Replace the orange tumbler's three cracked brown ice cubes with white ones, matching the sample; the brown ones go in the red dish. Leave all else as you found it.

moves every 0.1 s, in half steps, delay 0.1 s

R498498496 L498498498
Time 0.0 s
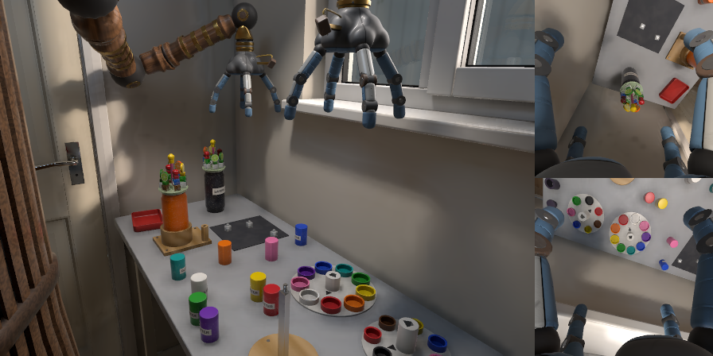C518 R539522423500600500486500599195t500390679i609500679m500609679r391500679e536465319 L483535554500600500514500401195t500610679i610500679m500390679r390500679e387506551

R498494498 L498492498
R498480498e500484506 L498480496e506482502
R498464498e500468504 L498464496e504466502
R496452496e500458504 L498450496e506456502
R496448496e500456504 L498446496e506454504
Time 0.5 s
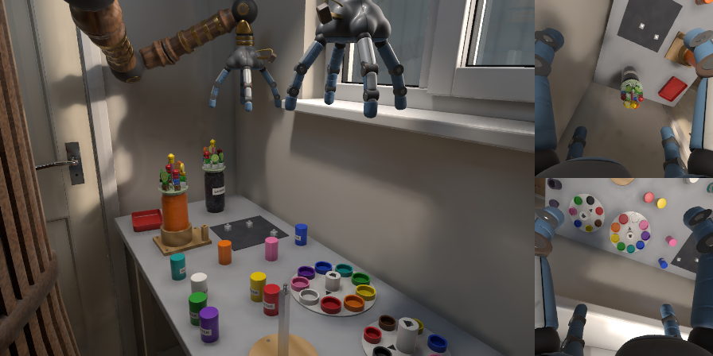C518 R539515423500600500486500599195t500390679i609500679m500609679r391500679e536459319 L483528554500600500514500401195t500610679i610500679m500390679r390500679e387499551

R498454496e500460506 L498454496e506458502
R498460496e500462506 L498460498e504460500
R498458498e500460506 L498458498e504458502
R498460498e500462504 L498460498e504460502
R498474496e500470504 L498472498e504470498
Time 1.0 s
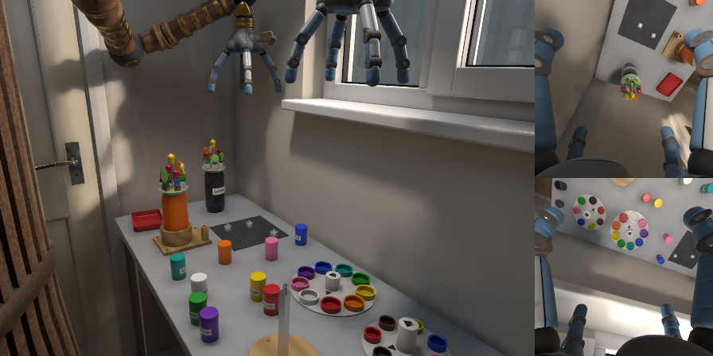C518 R539503423500600500486500599195t500390679i609500679m500609679r391500679e536447319 L484517554500600500514500401195t500610679i610500679m500390679r390500679e388487552

R498490496e500484504 Le502482498
L498496496
hold
hold
hold
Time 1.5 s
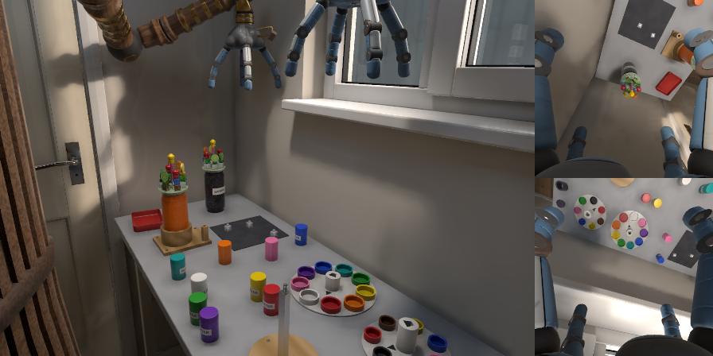C518 R539502423500600500486500599195t500390679i609500679m500609679r391500679e536445319 L484515554500600500514500401195t500610679i610500679m500390679r390500679e387485551

B500499500
B501492500
B503481500
B505468500
B506457500
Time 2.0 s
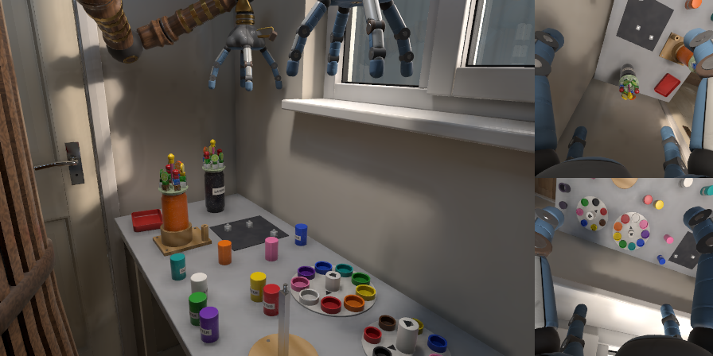C518 R541502417500600499486501599195t500390679i609500679m500609679r391500679e538445311 L485516548500600499514499401195t500610679i610500679m500390679r390500679e390485544

B507449500
B508443500
B509439500
B509437500
B509438500
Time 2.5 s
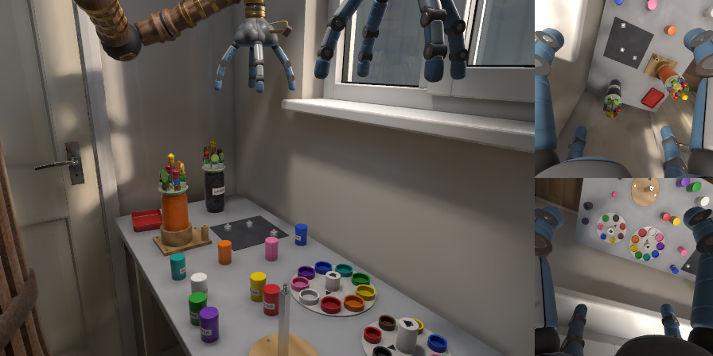C518 R550502384500600500486500599195t500390679i609500679m500609679r391500679e547445281 L495515515500600500514500401195t500610679i610500679m500390679r390500679e398485513

B508442500
B508447500
B507454499
B505464500
B503475500
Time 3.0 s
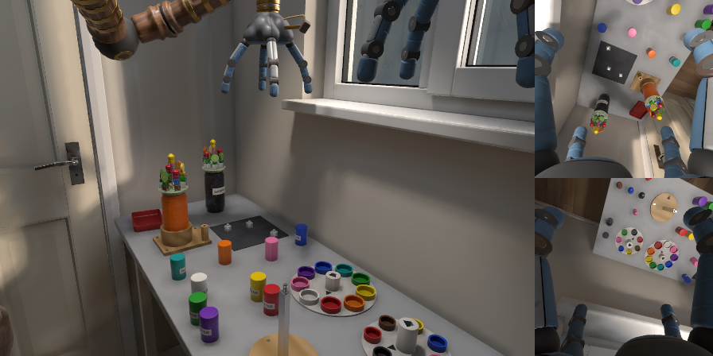C518 R558502357500600500486500599195t500390679i609500679m500609679r391500679e555445255 L503515488500600500514500401195t500610679i610500679m500390679r390500679e406485486

B502487500
hold
hold
hold
hold
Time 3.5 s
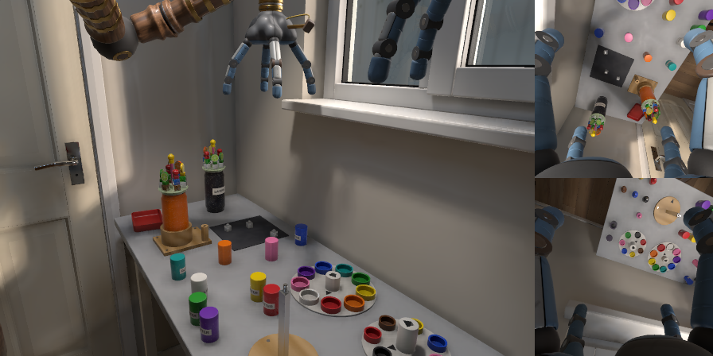C518 R558502356500600499486501599195t500390679i609500679m500609679r391500679e556445252 L503516487500600500514500401195t500610679i610500679m500390679r390500679e407485483

hold
hold
hold
hold
hold
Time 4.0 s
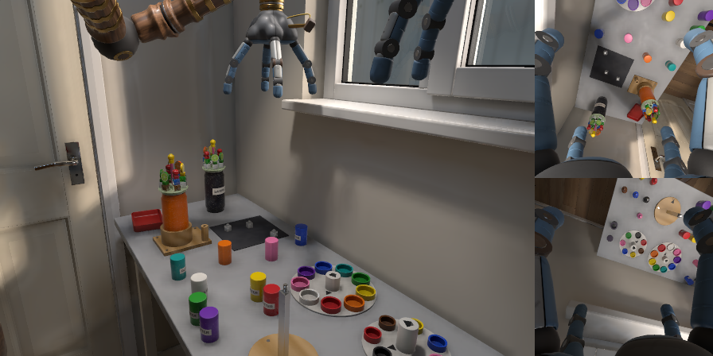C518 R559502354500600500486500599195t500390679i609500679m500609679r391500679e556445251 L504515485500600500514500401195t500610679i610500679m500390679r390500679e407485483

hold
Li502500499r498500499
Li512500495r488500495
Li521500490r479500490
Li525500486r475500486
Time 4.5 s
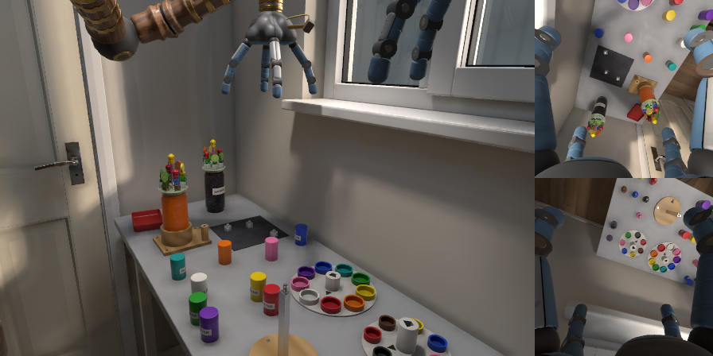C518 R559502355500600500486500599195t500390679i609500679m500609679r391500679e556445251 L503515486500600500514500401195t500610679i621500674m500390679r379500674e407485483

Li518500489r482500489
Li515500490r485500490
Li510500492r490500492
Li507500494r493500494
hold
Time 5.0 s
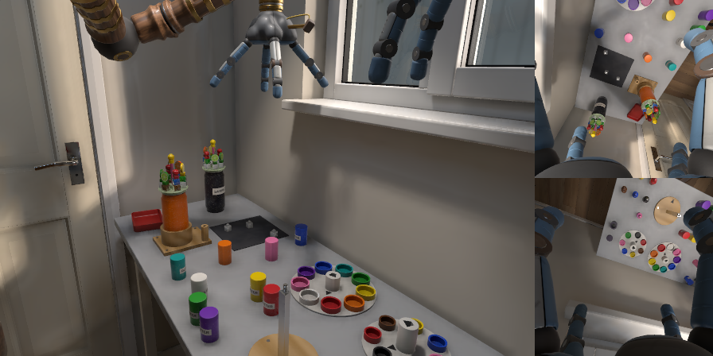C518 R559502355500600500486500599195t500390679i609500679m500609679r391500679e556445251 L503515486500600500514500401195t500610679i644500659m500390679r356500659e407485483

L494498496t500495500m500506500
L484498497t500489500m500511500
L472508497500502500500t500488500m500512500
L458524493500504500500t500491500m500511500
L454544485500510500500t500494500m500511500
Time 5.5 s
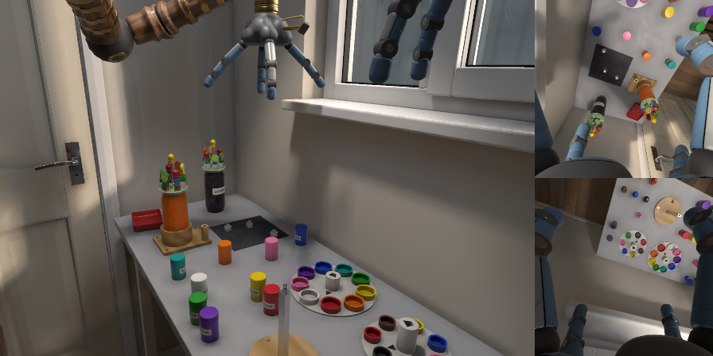C518 R559502355500600500486500599195t500390679i609500679m500609679r391500679e556445251 L498518485500600500512500401173t500597679i645500658m500404679r355500658e401487481

L457562477500520500500t500495500m500511500
L467576475500526500500t500495500m500511500
L477582479500526500500t500493500m500511500
L488584490500526500500t500492500m500511500
L498586504500526500500t500492500m500512500
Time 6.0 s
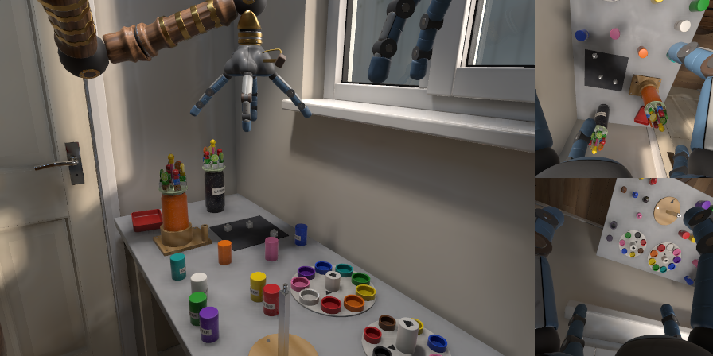C518 R559502355500600500486500599195t500390679i609500679m500609679r391500679e556445251 L490539481500600500489500401147t500587679i645500658m500421679r355500658e390497472

L504586514500526500500t500492500m500512500
L509586520500528500500t500492500m500512500
L511584524502528498500t500492500m500512500
L513582526502526498500t500492500m500512500e519542479
L515580526502526500500t500492500m500512500e527546479
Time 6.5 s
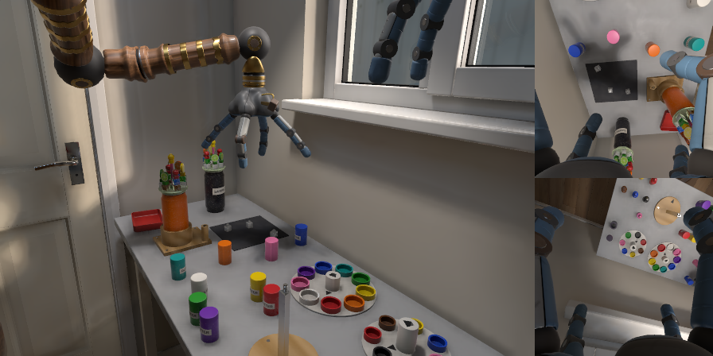C518 R559502355500600500486500599195t500390679i609500679m500609679r391500679e556445251 L493564487500600500464499407116t500574679i645500658m500438679r355500658e391504468

L517580527502526500500t500490500m500512500
L519580531502526498500t500489500m500513500
L519578533502526498500t500488500m500513500e534534487
L519578533502526498500t500488500m500513500e540538485
L521578531502526498500t500487500m500513500
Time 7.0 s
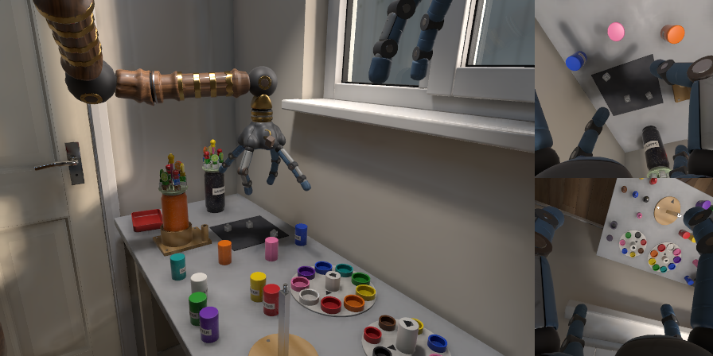C518 R559502355500600500486500599195t500390679i609500679m500609679r391500679e556445251 L499587496500600499441499419080t500557679i645500658m500457679r355500658e399512465

R498498496 L521576533502526498500t500487500m500513500
L521576535502526500500t500487500m500513500
L521572533502526500500t500487499m500506499
L521566531502524498500t500487499m500506499
L517558527502518498500t500487500
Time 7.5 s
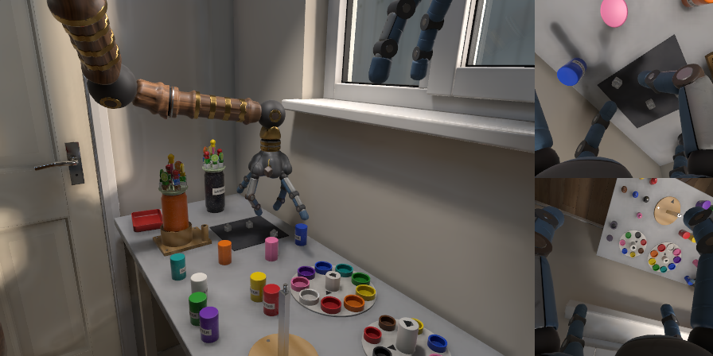C518 R559502355500600500486500599195t500390679i609500679m500609679r391500679e556445251 L505609506499600499422499437045t500536679i645500658m500472679r355500658e411513467

L513546524502512498500t500494500m500501500
L511530516502506498500t500490495i497500502m500518492r503500502
L508518510t500498500i501500500m500501500r499500500
L502508504t500492497i499500501m500510495r501500501
L500502500t500481490i496500503m500524484r504500503
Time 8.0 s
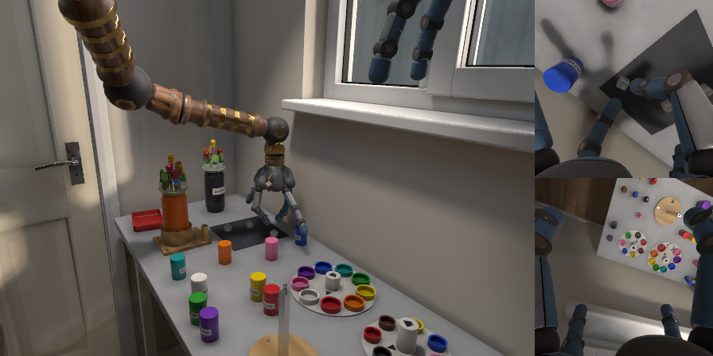C518 R559502355500600500486500599195t500390679i609500679m500609679r391500679e556445251 L507618510500600500419500442025t500525677i645500658m500480676r355500658e418514468

Lt500501502i501500499m500494503r499500499
hold
Lt500512507i504500497r496500497
hold
L500496496
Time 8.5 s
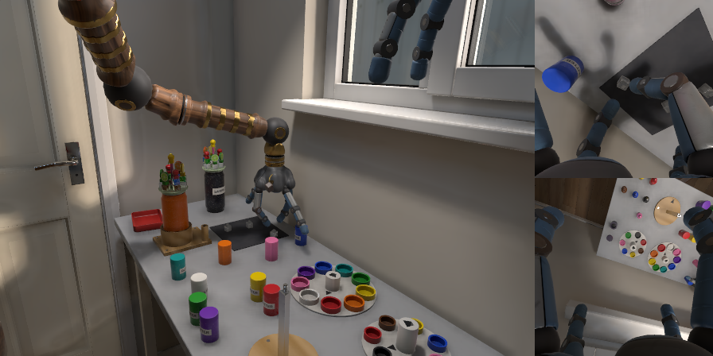C518 R559502355500600500486500599195t500390679i609500679m500609679r391500679e556445251 L507618510500600500419500442030t500526679i646500657m500475679r354500657e417514468

L500494494
L498494494
hold
hold
hold
L500508500
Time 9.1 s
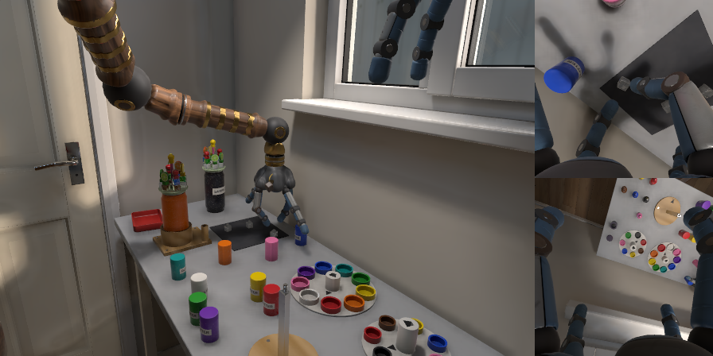C518 R559502355500600500486500599195t500390679i609500679m500609679r391500679e556445251 L507617510500600500419500442031t500526679i646500657m500475679r354500657e417514467

L500520502
L498536500
L498544502
L498534500
L498520498
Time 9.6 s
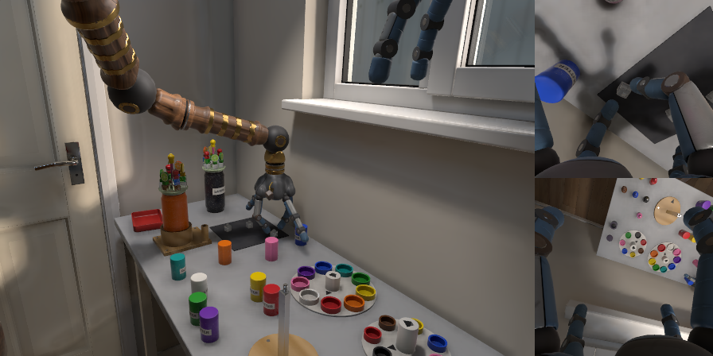C518 R559502355500600500486500599195t500390679i609500679m500609679r391500679e556445251 L508626511500600500419500442031t500526679i646500657m500475679r354500657e422517466

L496508498
L498500498
hold
hold
Lt500497500m500503500
Lt500495500m500505500
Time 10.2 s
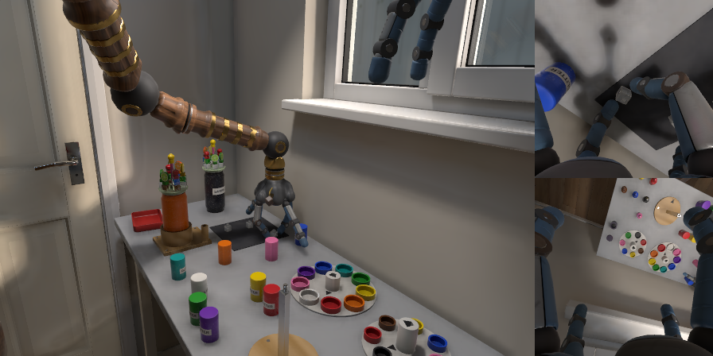C518 R559502355500600500486500599195t500390679i609500679m500609679r391500679e556445251 L508628511500600500419500442031t500526679i646500657m500475679r354500657e422517465

Lt500495500m500505500
Lt500495500m500506500
Lt500495500m500506500
Lt500495500m500506500
Lt500495500m500506500
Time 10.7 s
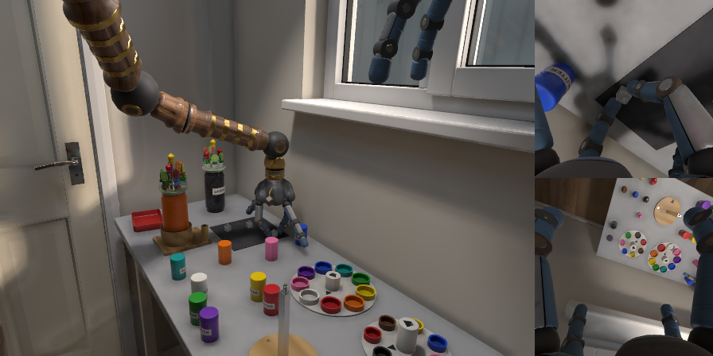C518 R559502355500600500486500599195t500390679i609500679m500609679r391500679e556445251 L508628511500600500419500442017t500518679i646500657m500482680r354500657e422517465

Lt500498498i499500501m500505497r501500501
Lt500495496i495500505m500510494r505500505
Lt500492494i493500506m500513491r507500506
Li492500506m499511493r508500506
L498492498t500491496i490500508m499511494r510500508
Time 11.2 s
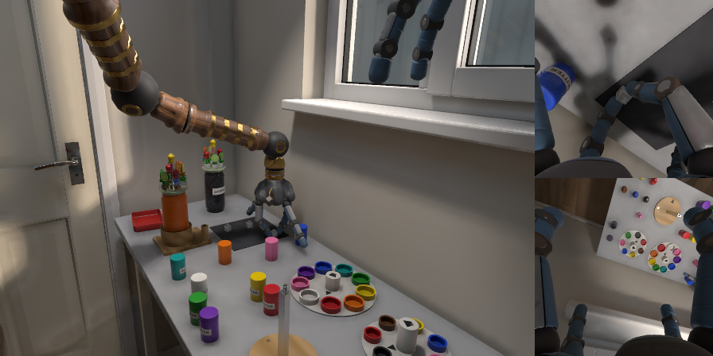C518 R559502355500600500486500599195t500390679i609500679m500609679r391500679e556445251 L508628511500600500419500442013t500517678i640500663m501484679r360500663e422517465

L496486498500502500500t500492496i493500505r507500505
L490480506500504500500m499512494
L484476515500506500500
L481486517500506500500i497500502r503500502
L482498515500506500500i496500503r505500503
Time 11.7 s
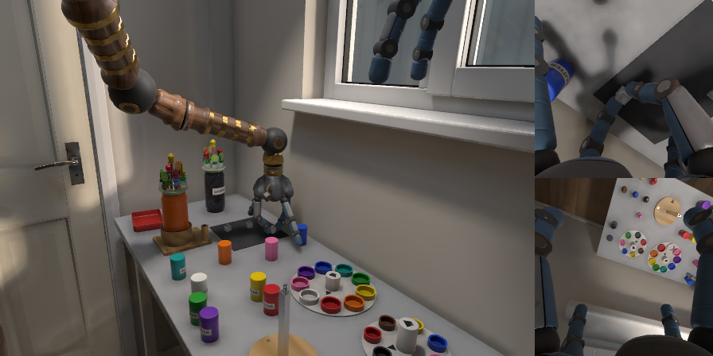C518 R559502355500600500486500599195t500390679i609500679m500609679r391500679e556445251 L506624513500600500417500444013t500517678i630500670m501484679r370500670e419515467

L488500508
Li499500501
Li501500499r503500501
hold
L498498496500502500500m498512493r503500502
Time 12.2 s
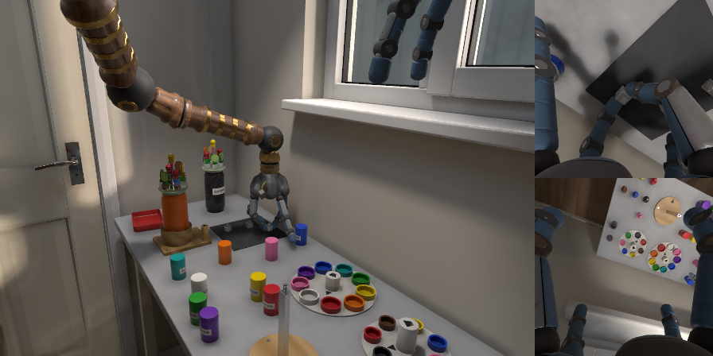C518 R559502355500600500486500599195t500390679i609500679m500609679r391500679e556445251 L504625515500600500416500446013t500517678i626500673m501484679r376500674e419515467

L498504498500508500500r505500502
L500508500500516500500
L500510498500516500500r502500501
L498508498500512502500m499512494r504500501
L498506498
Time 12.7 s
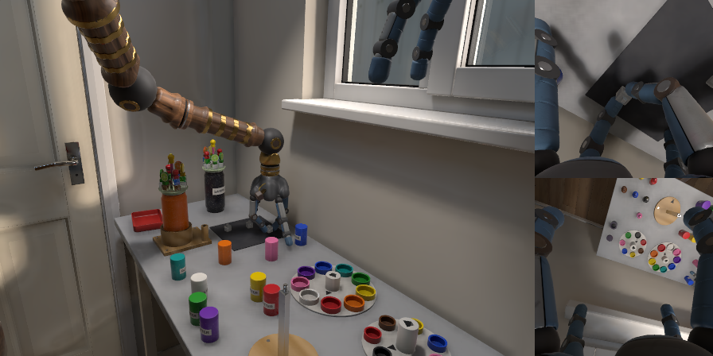C518 R559502355500600500486500599195t500390679i609500679m500609679r391500679e556445251 L504627515499600499411499455013t500517678i624500674m500484679r381500676e421514468

L498504498
L498502496
hold
hold
hold
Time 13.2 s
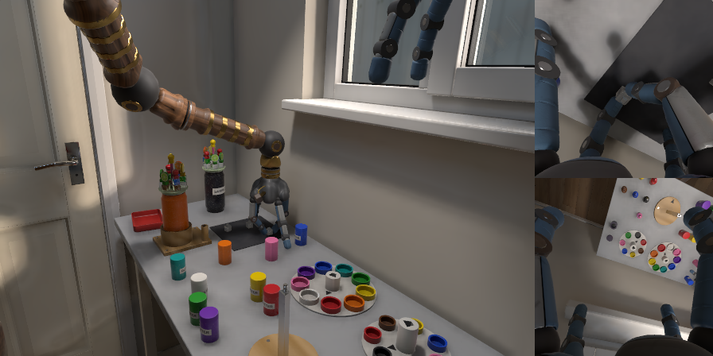C518 R559502355500600500486500599195t500390679i609500679m500609679r391500679e556445251 L504629515499600499410499456013t500517678i624500674m500484679r385500677e422515467

Lt500496498i503500498m499506497
Lt500499500i501500500m500501500
Lt500501500m500499500
Lt500502500m500498500
Lt500502499m500498499
Lt500502500m500497500r498500499
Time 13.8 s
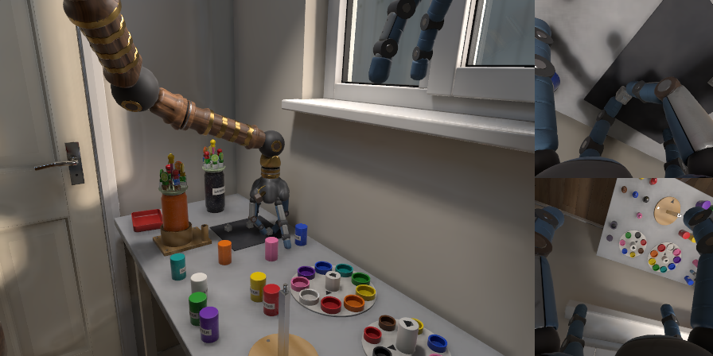C518 R559502355500600500486500599195t500390679i609500679m500609679r391500679e556445251 L504629515499600499410499456017t500519679i624500674m500482679r385500677e422515467

Lt500502500i503500498m500497500r494500498
Lt500501500i511500493r486500493
L498488498i511500492r486500493
L498476498r489500494
L488454494i507500495r488500492
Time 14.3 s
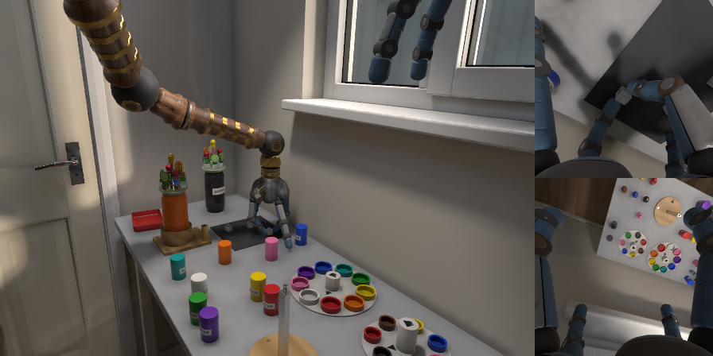C518 R559502355500600500486500599195t500390679i609500679m500609679r391500679e556445251 L504627515499600500410499456022t500521678i633500668m500479679r372500670e421514468

L472430487i511500492r488500491
L453412481500498498500i510500493r489500491
L439404474500496498500r492500493e417498483
L433400472498496500500i506500495r495500496e419504473
L433400472498496500500e427506470
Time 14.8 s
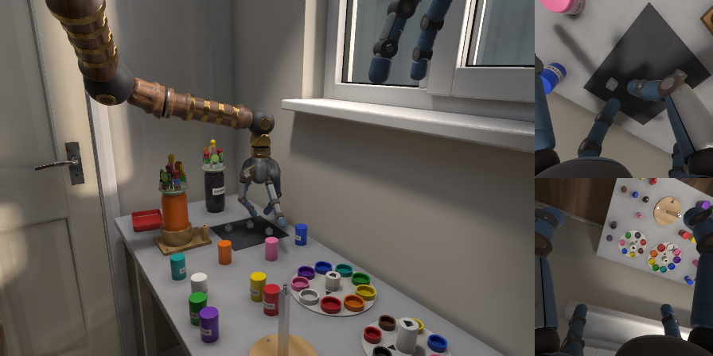C518 R559502355500600500486500599195t500390679i609500679m500609679r391500679e556445251 L493606511500600501411500455022t500521678i641500662m500479679r357500659e399512465

L431402472498496500500r498500499e435510466
L431404470498496502500i503500497e437500470
L427404470498496502500e435482480
L425406470498494502500i502500498
L421410469i504500497
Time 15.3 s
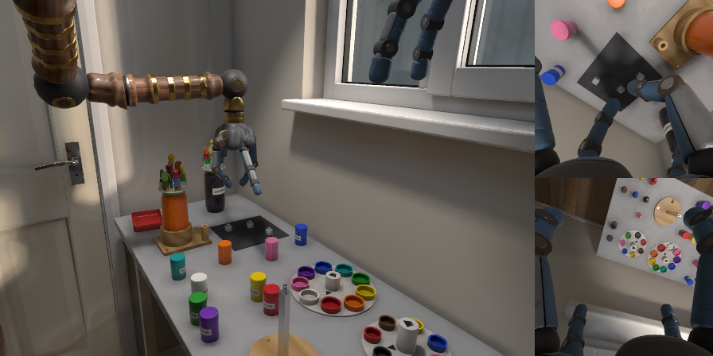C518 R559502355500600500486500599195t500390679i609500679m500609679r391500679e556445251 L474580503500600501413501451022t500521678i643500660m500479679r354500657e378510456

L415414465498496500500
L409422463498496500500i502500498
L405434463498496502500
L411450463498496502500
L423466466
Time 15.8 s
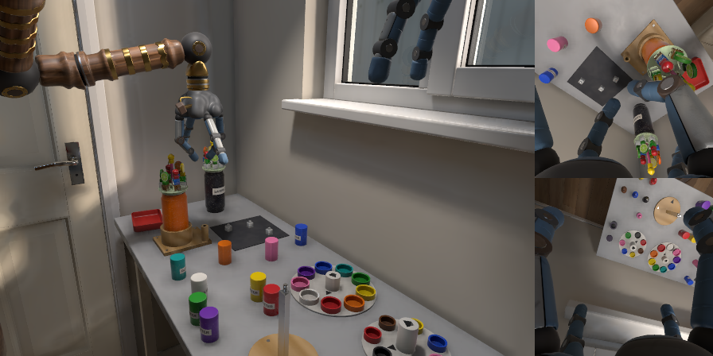C518 R559502355500600500486500599195t500390679i609500679m500609679r391500679e556445251 L450559494500600502415501447022t500521678i646500657m500479679r354500658e357504443

L439480474
L459490483
L478498491
L492500494498498500500
hold
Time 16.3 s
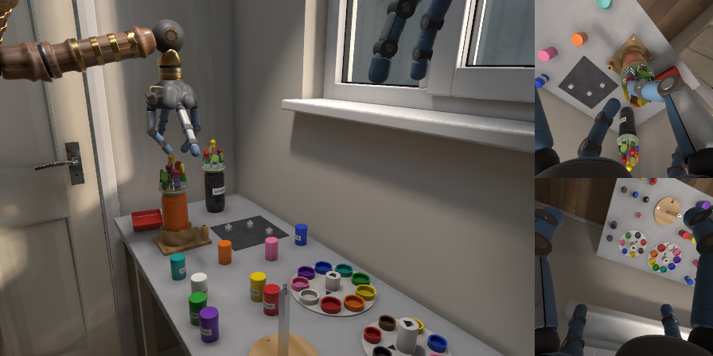C518 R559502355500600500486500599195t500390679i609500679m500609679r391500679e556445251 L439556490500600501415501447022t500521678i646500657m500479679r354500658e350502436

L498498498
hold
hold
L498512496502500502500
L498534498504500502500
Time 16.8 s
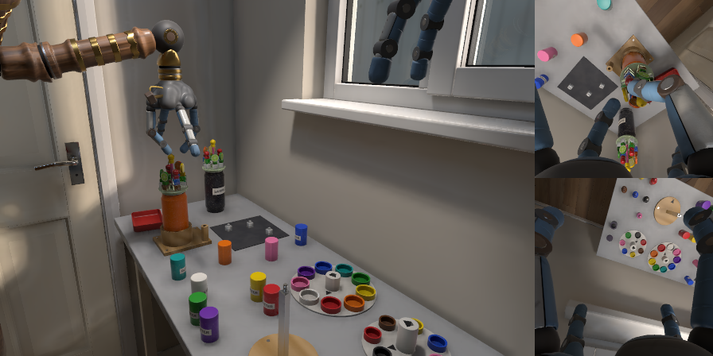C518 R559502355500600500486500599195t500390679i609500679m500609679r391500679e556445251 L439556490500600500416500446022t500521678i646500657m500479679r354500658e350503436

L498564498508500504500
L498588496510502508500
L496592498508502506500
L496580500506500502500
L494554502
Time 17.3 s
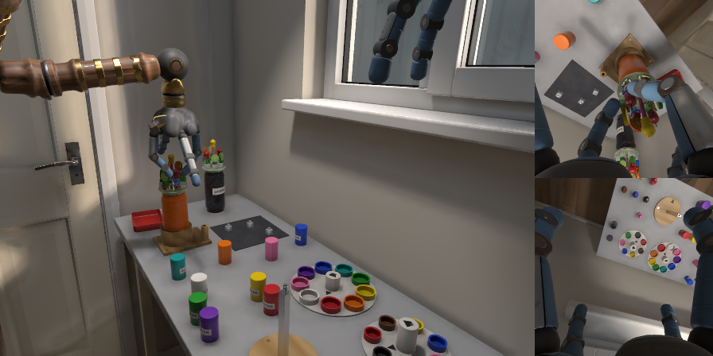C518 R559502355500600500486500599195t500390679i609500679m500609679r391500679e556445251 L438577490495600506415500447022t500521678i646500657m500479679r354500658e352509431

L492530504e512522488
L492512506e516526485
L494504504e514524488
Le510514496
hold
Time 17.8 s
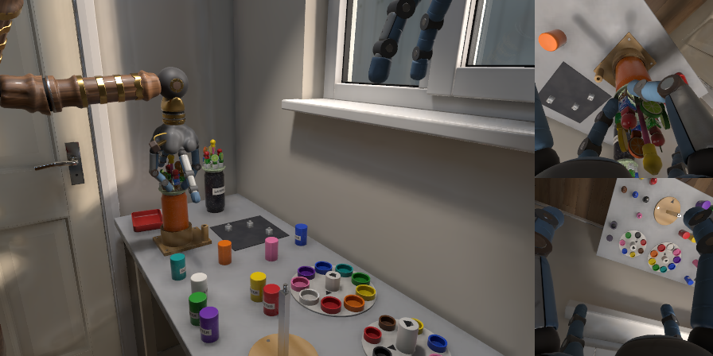C518 R559502355500600500486500599195t500390679i609500679m500609679r391500679e556445251 L437583492496600507415500447022t500521678i646500657m500479679r354500658e354514427

hold
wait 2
Lt500496500m500505500
hold
Lt500496501m500505500
Lm500506499
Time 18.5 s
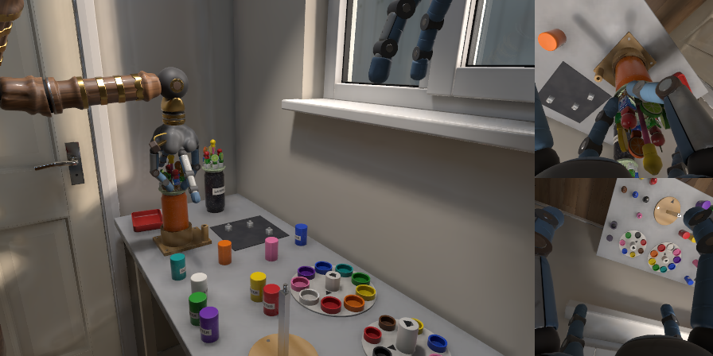C518 R559502355500600500486500599195t500390679i609500679m500609679r391500679e556445251 L437583492496600508415500447016t500518679i646500657m500482679r354500658e354514427

Lt500490494i497500503m500517490r502500501
Lt500479485i493500506m500532477r505500504
Lt500470477i493500506m499542465r507500506
Lt500471479i492500506m499540467r508500506
L498496496506500496500i492500506r508500506
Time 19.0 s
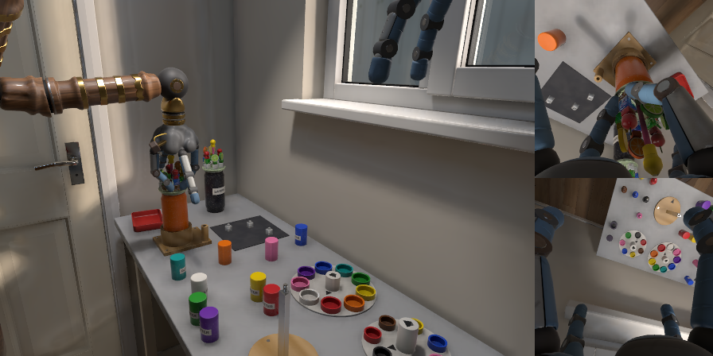C518 R559502355500600500486500599195t500390679i609500679m500609679r391500679e556445251 L437583492495600507415500447011t500516678i640500663m501485678r359500662e354514427

L496494492518500487500i492500506r508500506
L494494490526500489500i492500505r508500505
L498494490526500501500i492500505r508500505
L502496494519498515500i492500505r508500505
L508496500505498526500i492500505r508500505
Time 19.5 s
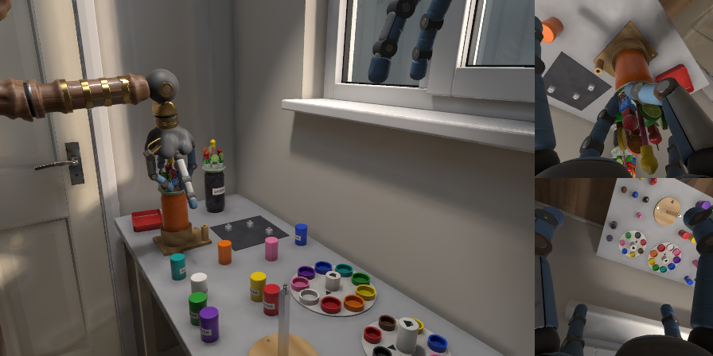C518 R559502354500600500486500599195t500390679i609500679m500609679r391500679e556445251 L437583491498597525416511448011t500515677i628500671m501485678r372500671e351516419

L508498504491498530500r508500504
L506496506481496527500
L504494504474496515500
L500494500474498499500r504500502
L494494498483500483500
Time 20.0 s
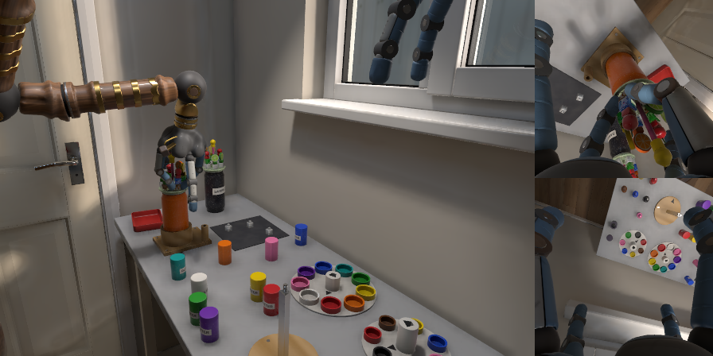C518 R559502355500600499486501599195t500390679i609500679m500609679r391500679e556445251 L438583492479597511417488446011t500515677i621500675m501485678r381500676e361517434

L490494494497500472500
L488494492509500470500
L492496492521500473500
L496496492528500485500
L500496492526500501500
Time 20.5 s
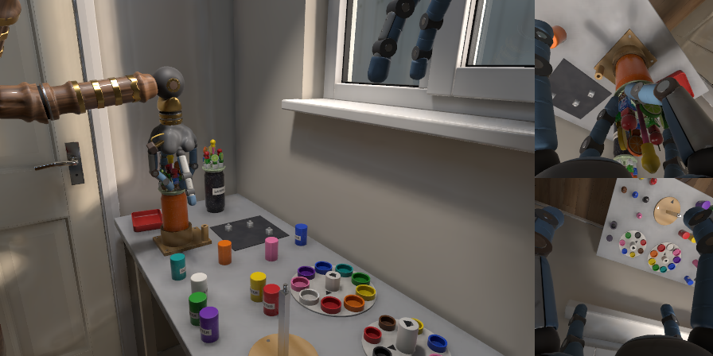C518 R559502355500600500486500599195t500390679i609500679m500609679r391500679e556445251 L437583491501599516416510447011t500515677i621500675m501485678r384500677e352519415

L504496496517498517500
L506496498505498528500
L506496502491498530500
L504496504479496527500
L504494502474496515500
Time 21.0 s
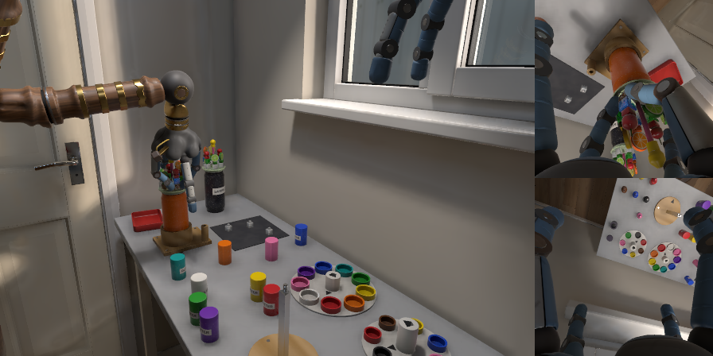C518 R559502355500600500486500599195t500390679i609500679m500609679r391500679e556445252 L438583492483596521415496447011t500515677i621500675m501485678r384500677e361520427

L500492500476498499500
L494494498483500485500
L490494496495500472500
L490494496503500474500
L494494496
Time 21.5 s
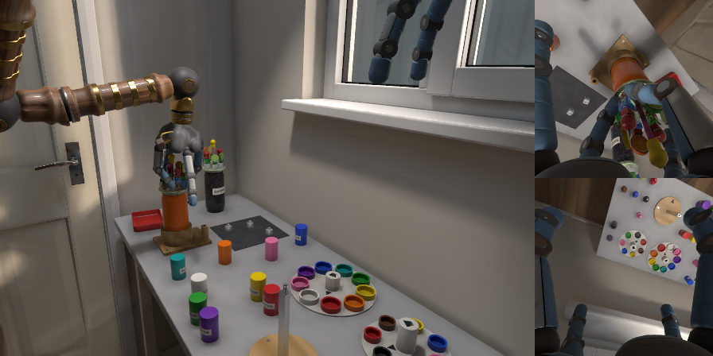C518 R559502355500600500486500599195t500390679i609500679m500609679r391500679e556445251 L437582492492600506416497447011t500515677i621500675m501485678r385500677e359522423

hold
hold
hold
hold
hold
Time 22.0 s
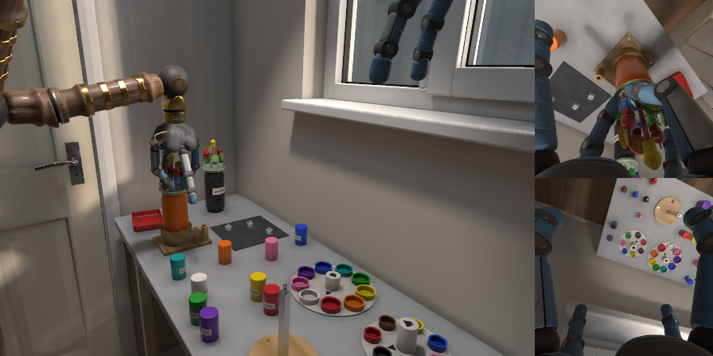C518 R559502355500600500486500599195t500390679i609500679m500609679r391500679e556445251 L438582492495600507415500447011t500515677i621500675m500485678r385500677e359522422

hold
hold
hold
L496500496514500490500
L494500492525500483500
